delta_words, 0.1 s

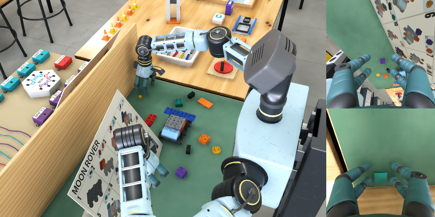R -108 1052 1200, -4 100 2, -42 0 -91, 43, tips 18 -30 131, 19 30 131, -19 30 131, -19 -30 131. L -61 879 607, 17 97 20, -75 -1 67, 43, tips 19 30 131, 19 -29 131, -19 -30 131, -19 30 131. Base. Camera 1973, -2 71 71, 100 3 0

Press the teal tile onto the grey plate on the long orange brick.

R right 0 tipaway 0 close 4t500505500i500494500m500494500r500505500 L tipaway 0 open 1t500500500i500500500m500501500r500500500 B500500500
